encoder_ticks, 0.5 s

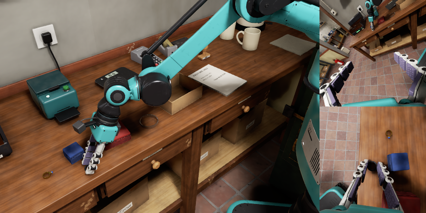R joints -18 68 131 8 64 162, 769 100 23, 38 26 -89, 57 -82 0, 28. L joints 90 21 159 60 111 51, 237 432 242, 81 -36 -47, -56 -72 -40, 116. Torso joints 191. Camera 476 630 674, 11 -78 -62, -99 -12 -2
1841,2826,3541,2142,2774,3888,28,3075,2284,3853,2729,3315,2624,116,191

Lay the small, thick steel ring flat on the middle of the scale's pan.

1848,2771,3510,2145,2775,3880,0,3075,2284,3853,2729,3315,2624,116,191
